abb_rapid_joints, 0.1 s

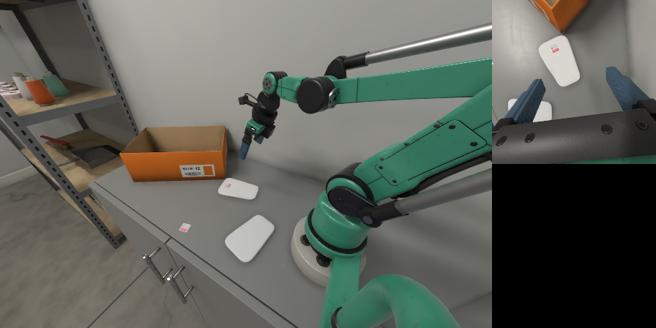R joints 23 -26 107 3 71 158, 246 -95 158, 33 -8 -94, -4 -100 7, 76. Camera 45 265 402, 42 -69 -59, -85 -52 0
MoveAbsJ [23.1,-25.9,106.6,3.3,70.6,157.9], vmax, fine, tool0;
g_MoveTo 76.0;

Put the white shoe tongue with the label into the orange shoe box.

MoveAbsJ [20.3,-13.1,125.6,5.0,72.4,154.1], vmax, fine, tool0;
